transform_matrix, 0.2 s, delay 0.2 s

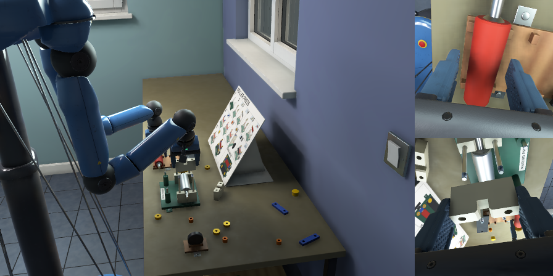R 422 -95 183, 14 40 -91, -95 32 0, 74. L 447 278 45, 0 0 -100, 95 -32 0, 57. Base. Camera -76 -1279 868, 41 81 -42, 89 -46 -3
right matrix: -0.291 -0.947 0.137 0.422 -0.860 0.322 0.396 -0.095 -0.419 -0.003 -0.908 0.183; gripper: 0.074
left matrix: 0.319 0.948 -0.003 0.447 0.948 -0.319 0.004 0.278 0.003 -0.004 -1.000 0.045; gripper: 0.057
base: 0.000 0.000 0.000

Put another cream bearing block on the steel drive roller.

right matrix: -0.294 -0.946 0.138 0.422 -0.857 0.324 0.399 -0.094 -0.422 -0.001 -0.906 0.169; gripper: 0.065
left matrix: 0.319 0.948 0.000 0.448 0.948 -0.319 0.007 0.277 0.006 -0.003 -1.000 0.043
